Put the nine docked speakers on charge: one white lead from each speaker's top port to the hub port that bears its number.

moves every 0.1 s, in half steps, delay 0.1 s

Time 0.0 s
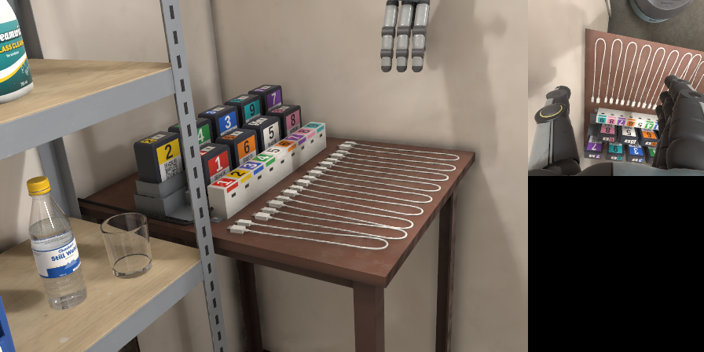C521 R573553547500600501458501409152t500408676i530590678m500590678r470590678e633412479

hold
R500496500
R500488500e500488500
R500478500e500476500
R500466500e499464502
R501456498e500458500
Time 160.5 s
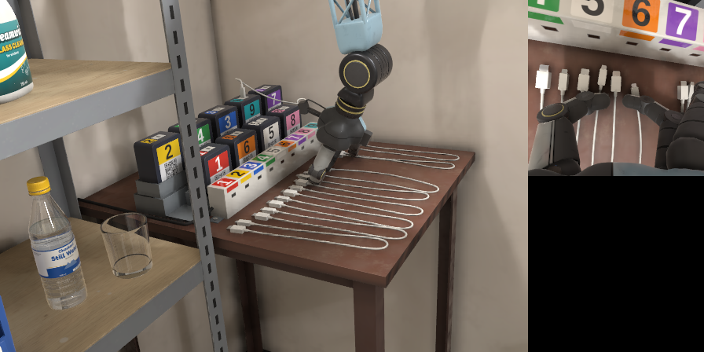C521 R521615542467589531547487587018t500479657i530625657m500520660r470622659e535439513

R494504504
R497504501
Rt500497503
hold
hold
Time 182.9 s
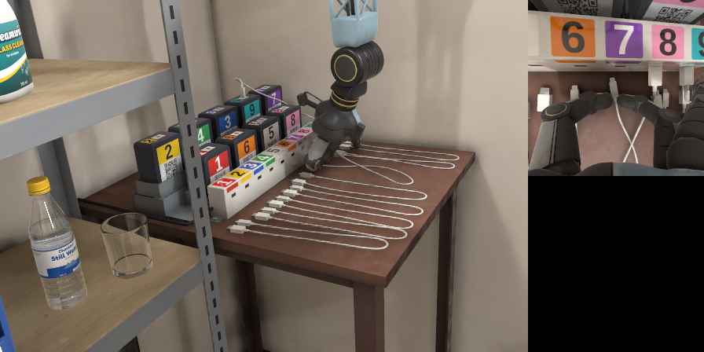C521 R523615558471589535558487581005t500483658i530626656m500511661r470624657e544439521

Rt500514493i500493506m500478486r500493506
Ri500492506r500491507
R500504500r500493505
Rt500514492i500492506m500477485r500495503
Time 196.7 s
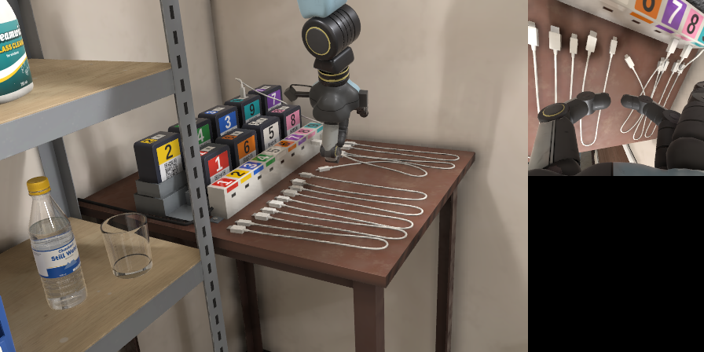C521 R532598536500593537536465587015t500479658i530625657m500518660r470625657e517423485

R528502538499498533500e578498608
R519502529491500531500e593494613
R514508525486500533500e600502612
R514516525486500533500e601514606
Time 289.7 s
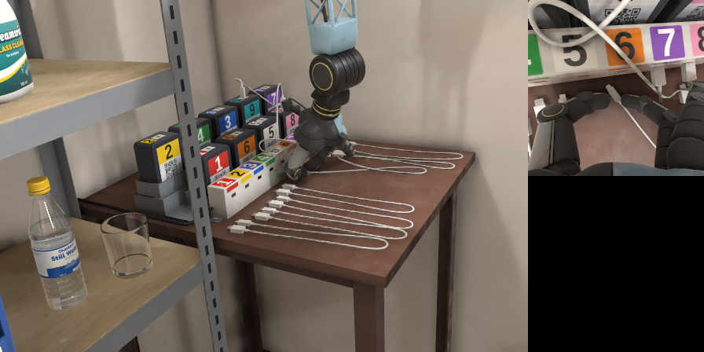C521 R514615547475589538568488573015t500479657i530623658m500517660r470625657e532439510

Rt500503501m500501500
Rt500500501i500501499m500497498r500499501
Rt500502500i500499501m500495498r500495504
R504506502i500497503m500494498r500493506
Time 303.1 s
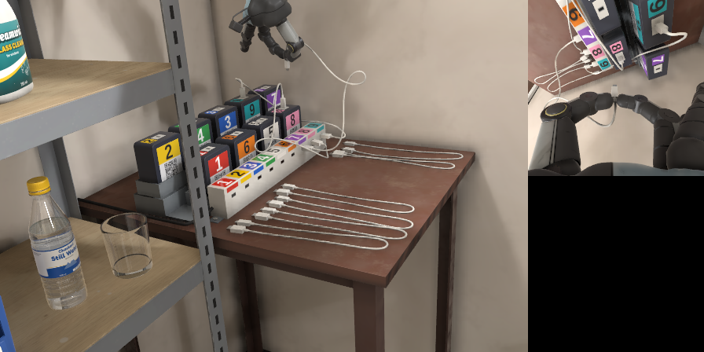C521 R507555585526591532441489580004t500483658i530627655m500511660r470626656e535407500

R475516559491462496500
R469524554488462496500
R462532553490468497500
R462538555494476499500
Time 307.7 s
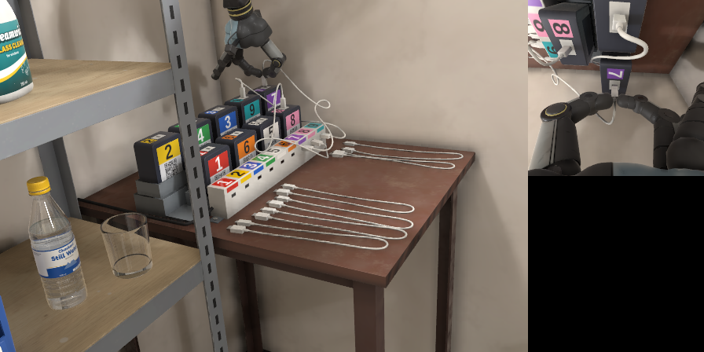C521 R492571610519592534415498552005t500483657i530627655m500511660r470626656e540438517

hold
R501510498
R501512498
R501514498
R502514501
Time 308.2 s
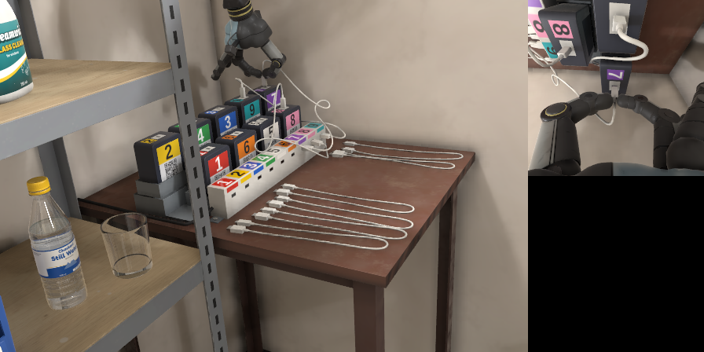C521 R492571610519592534415498552005t500483657i530627655m500511660r470626656e540438517

R502516501
R502518501
R502520501
R502522501
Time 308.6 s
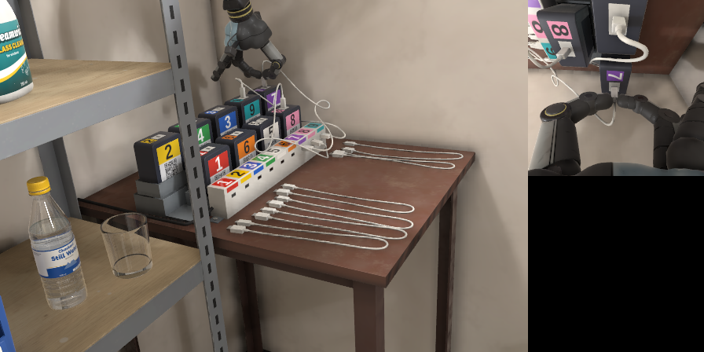C521 R492572610519592534415498552005t500483657i530627655m500511660r470626656e540439517

hold
hold
R503510499
R503506499
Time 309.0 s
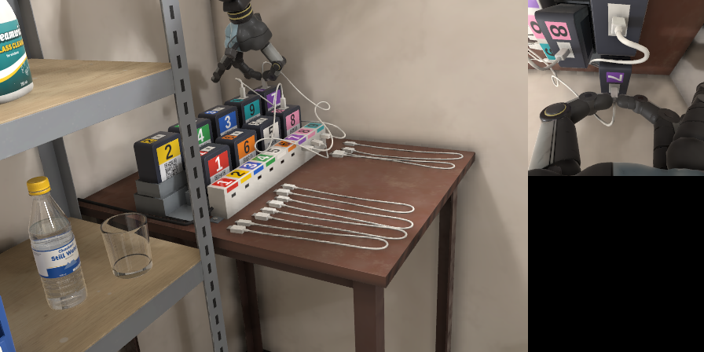C521 R492572610519592534415498552005t500483657i530627655m500511659r470626656e540440517

R502502501
R500500500
hold
hold
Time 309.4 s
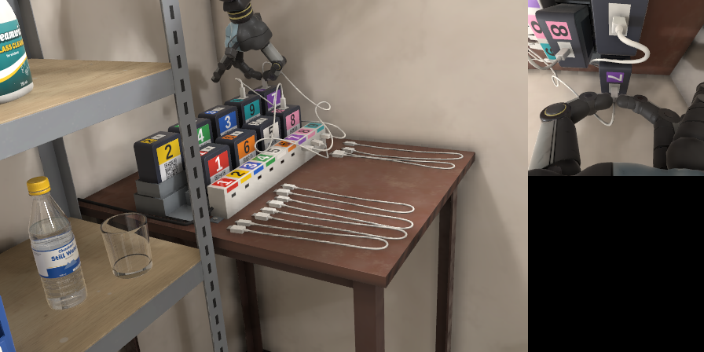C521 R492572610519592534415498552005t500483657i530627655m500511659r470626656e540439517

hold
Rt500507496m500489493
Rt500500499m500499500
Rt500499500m500501500
R501500498
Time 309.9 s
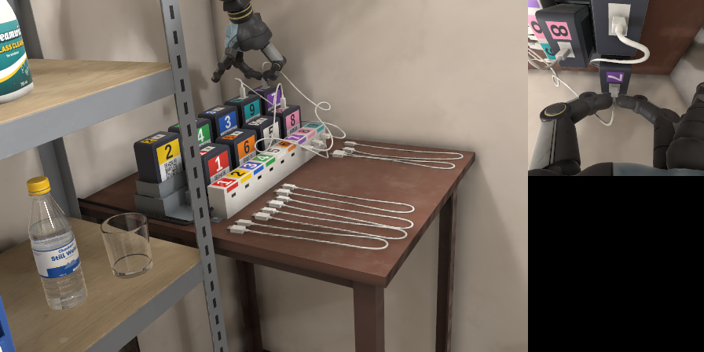C521 R492572610519592534415498552005t500482657i530627655m500511660r470626656e540439517

Rt500498500m500502500
Rm500502500
Rt500495500m500507500
Ri500499501m500508500r500499501
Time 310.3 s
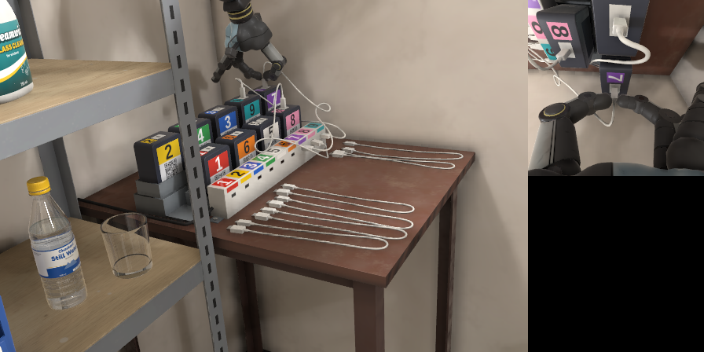C521 R492572609519592534415498552008t500481657i530627655m500512660r470626656e540439517

Ri500498502
Rt500499501
hold
hold
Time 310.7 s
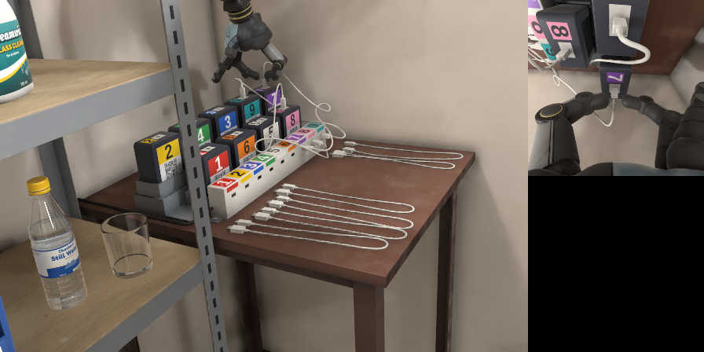C521 R492572610519592534415498552019t500477658i530625656m500520660r470625656e540439517

R500498500
R500494500
R500486500
R497480496
R497468492
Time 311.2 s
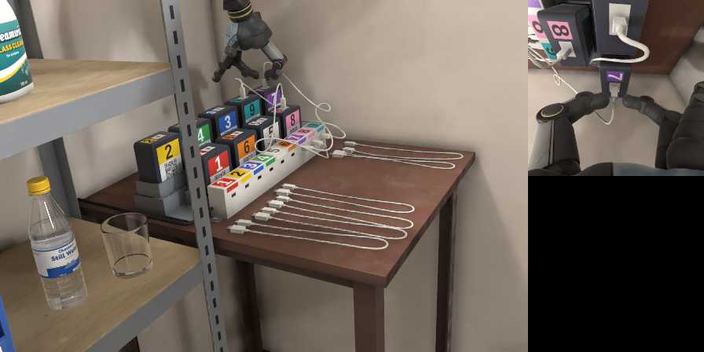C521 R492571610519592534415498552019t500477658i530625657m500520660r470625656e540437517

R496454489
R499434488499504502500
R502416487500508504500
R508408484503516508500e521414486
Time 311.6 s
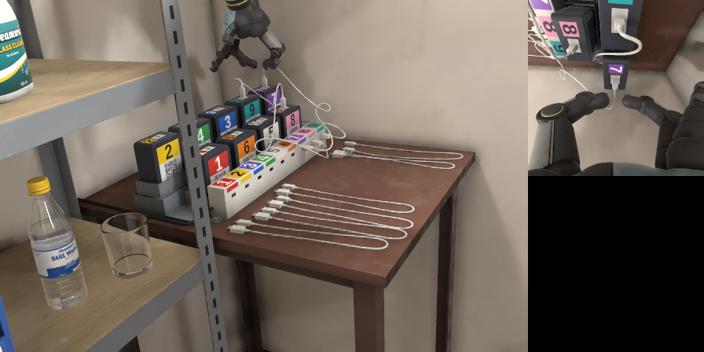C521 R492563608519592534415498553019t500477658i530625657m500520660r470625656e540430515

R514414476504526513500e521410479
R521436459504532518500
R523462440504534518500
R525486423504534520500
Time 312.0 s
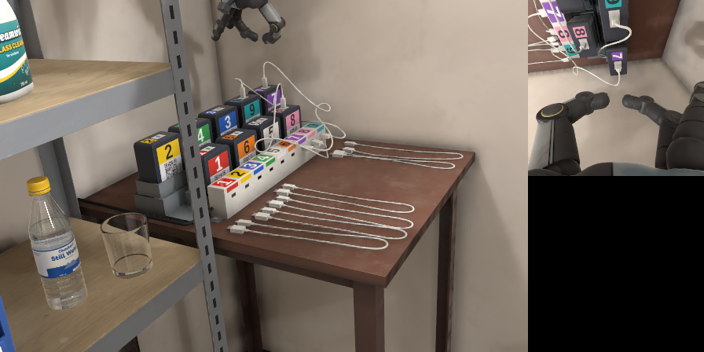C521 R495545601515593534427487567019t500477658i530625657m500520660r470625656e544407508

R525496419504534520500
R527498419503532521500
R527498419503532521500
R529500420502532523500
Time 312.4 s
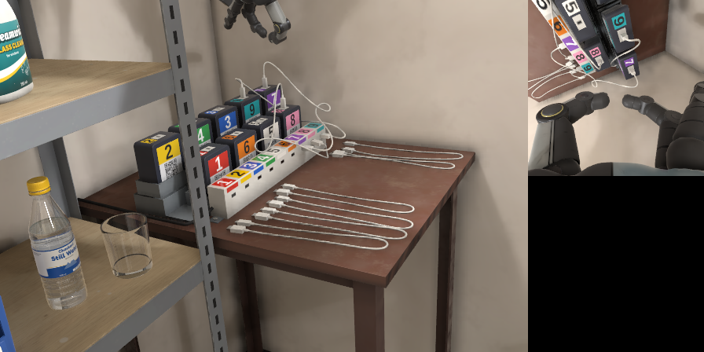C521 R499544587509594534444477580019t500477658i530625657m500520660r470625656e543397501

R525500419502530523500
R526500421500530522500
R525500423497530523500
R526500426496530525500
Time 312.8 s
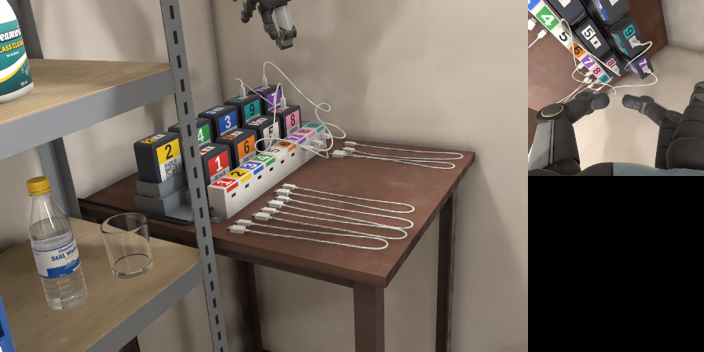C521 R505544569500594534471467590019t500477658i530625657m500520660r470625656e542385488

R526500426496530525500
R526500426495530524500
R524500425495528524500
R522506428494528526500
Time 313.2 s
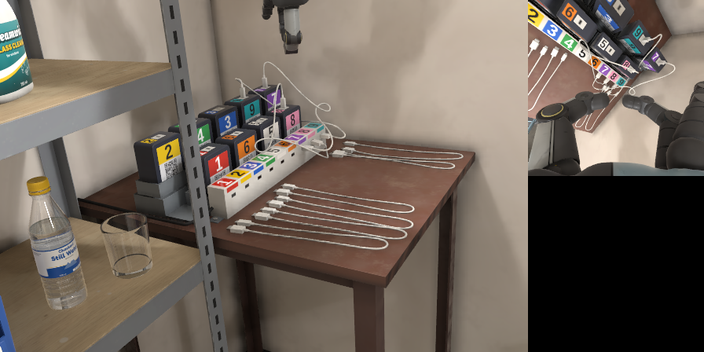C521 R510544554490594533496466594019t500477658i530625657m500520660r470625656e544378482

R521516430494528526500
R515530438492528525500
R508546448492528525500
R504558457489528526500e503534548
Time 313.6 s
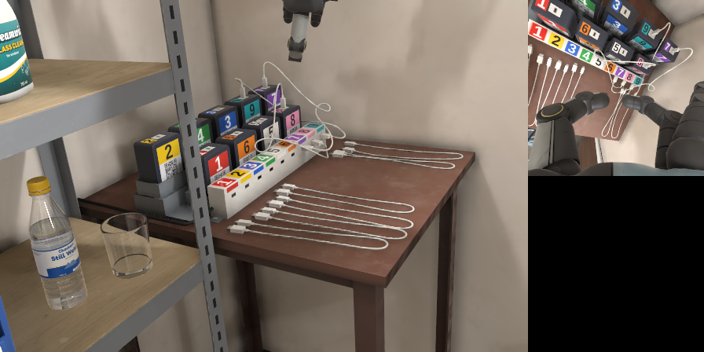C521 R513548540480592532521472594019t500477658i530625657m500520660r470625656e546377484

R500564464489528526500e505544558
R500568464490526524500
R499572462494524521500
R498580454495516515500
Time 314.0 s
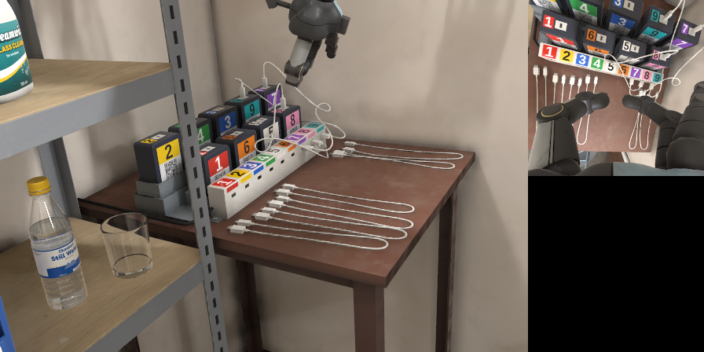C521 R513561533470590531543483589019t500477658i530625657m500520660r470625656e545387494

R495590448
R495598446498502504500
R496600445
R497602452
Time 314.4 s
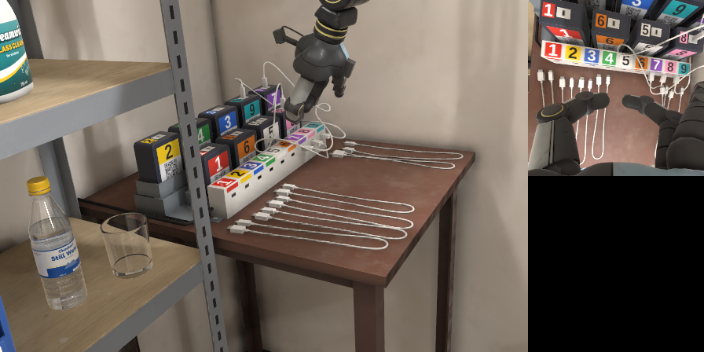C521 R512580523467589531548487587019t500477658i530625657m500520660r470625656e535405499

R496602462e445606499
R494594477e455598500
R493576492e471580504
R496550500e486552506
